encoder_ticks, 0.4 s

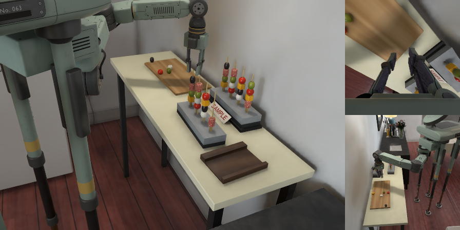R joints -45 102 81 99 76 96 -70, 728 -55 100, -1 0 -100, 25 -97 0, 30. Torso joints 597. Base. Camera -249 -710 598, 67 52 -53, 63 -78 4
1540,3214,2975,3170,2911,3145,1252,30,597,0,0,2048

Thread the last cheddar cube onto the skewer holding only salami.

1558,3208,3013,2983,2945,3150,1283,30,597,0,0,2048
